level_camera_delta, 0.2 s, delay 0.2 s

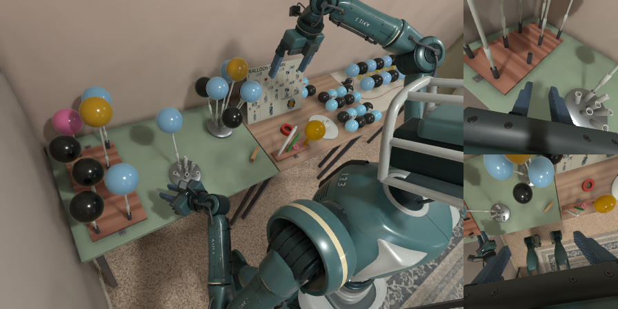R 277 439 677, 0 100 0, 86 0 52, 110. L -24 812 429, -70 57 43, 51 -2 86, 30. Base. Camera 908, 19 78 60, 97 -23 0

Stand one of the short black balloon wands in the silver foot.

R500500500 L443501420502495507500 B500500500
